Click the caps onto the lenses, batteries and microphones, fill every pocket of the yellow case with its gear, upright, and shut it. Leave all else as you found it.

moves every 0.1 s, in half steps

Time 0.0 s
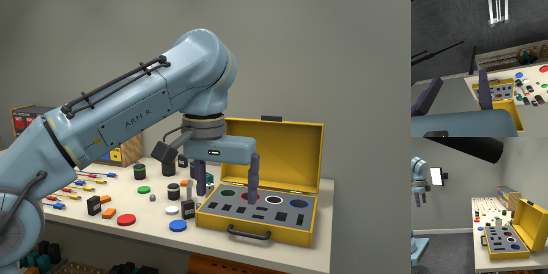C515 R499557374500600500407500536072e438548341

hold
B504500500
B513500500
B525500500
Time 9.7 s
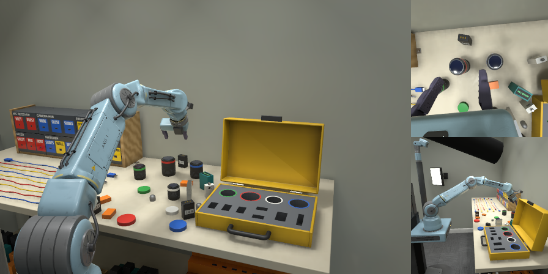C515 R474594577511583554598500480070e438538473

R450584545490488502500
R455574541492488502500
R466558531494490501500
R474540521496494502500
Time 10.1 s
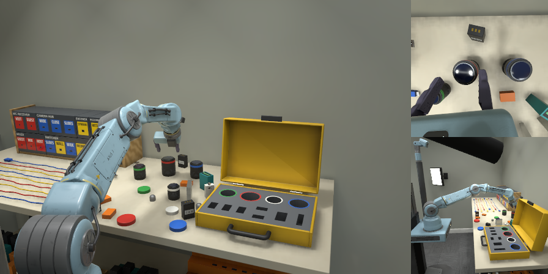C515 R465608585507586550599500488070e438556481

R487518510
R497506504500498500500
hold
hold
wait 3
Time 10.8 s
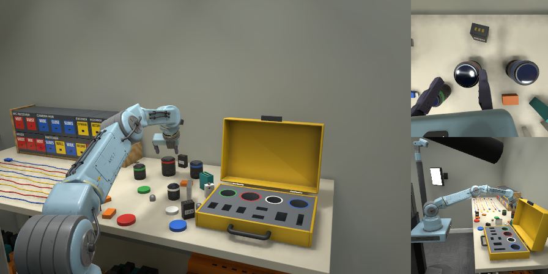C515 R464610585506587550599500489070e439559482

R503514501
R504528503501500502500
R503536501
R502534499
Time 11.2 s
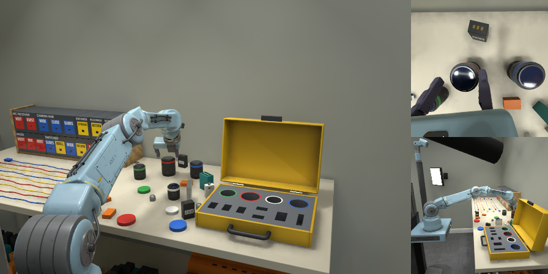C515 R465615586505586550599501489070e439561483

R497530499
R494526501
hold
R498504501
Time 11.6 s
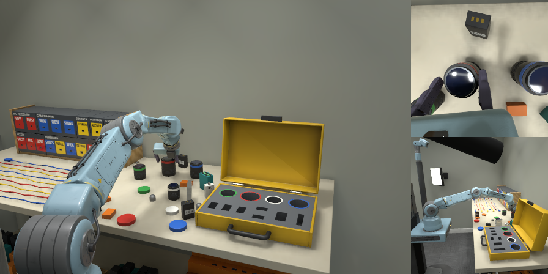C515 R464620586505586550599501489070e439563483

hold
R500500500500500500460
R500500500500500500460
R500500500500500500460
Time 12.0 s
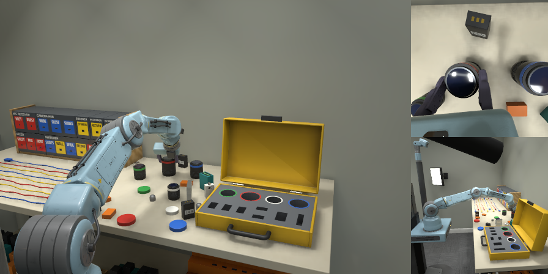C515 R464620586505586550599501489059e439563483

R500500500500500500460
R500500500500500500490
R500500500500500500490
R500500500500500500490
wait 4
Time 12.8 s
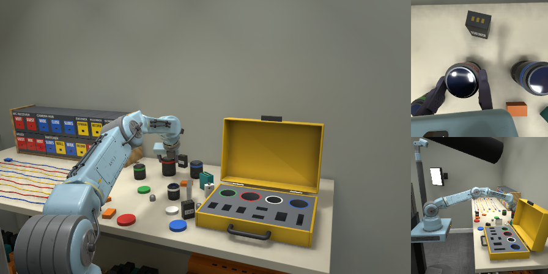C515 R464620586505586550599501489058e439563483

R500482496
R498464490
R489464472
R484480452
